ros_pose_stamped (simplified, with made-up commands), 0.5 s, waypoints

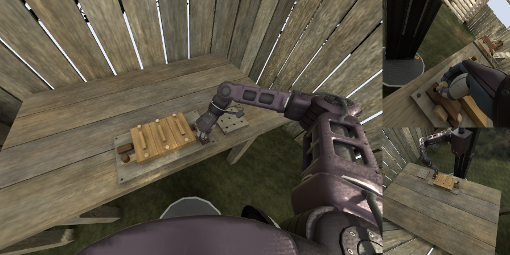R 406 -88 69, 0 0 -100, -58 82 0, 12, tips 13 28 104, 20 53 105, 5 52 105, -8 35 51, -18 34 46. Base. Camera 123 -7 535, 58 -4 -82, -7 -100 0
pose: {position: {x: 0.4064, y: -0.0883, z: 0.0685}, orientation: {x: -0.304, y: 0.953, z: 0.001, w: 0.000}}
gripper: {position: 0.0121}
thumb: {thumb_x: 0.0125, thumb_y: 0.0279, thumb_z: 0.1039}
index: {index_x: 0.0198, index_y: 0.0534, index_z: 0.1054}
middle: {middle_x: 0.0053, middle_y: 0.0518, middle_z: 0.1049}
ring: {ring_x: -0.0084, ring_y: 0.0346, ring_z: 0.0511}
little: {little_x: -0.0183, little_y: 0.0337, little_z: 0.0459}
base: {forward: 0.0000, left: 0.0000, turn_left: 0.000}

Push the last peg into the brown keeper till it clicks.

pose: {position: {x: 0.4069, y: -0.0871, z: 0.0548}, orientation: {x: -0.299, y: 0.954, z: 0.003, w: 0.001}}
gripper: {position: 0.0000}
thumb: {thumb_x: 0.0135, thumb_y: 0.0310, thumb_z: 0.1038}
index: {index_x: 0.0192, index_y: 0.0520, index_z: 0.1044}
middle: {middle_x: 0.0053, middle_y: 0.0504, middle_z: 0.1043}
ring: {ring_x: -0.0084, ring_y: 0.0347, ring_z: 0.0511}
little: {little_x: -0.0181, little_y: 0.0338, little_z: 0.0458}
base: {forward: 0.0000, left: -0.0001, turn_left: 0.000}
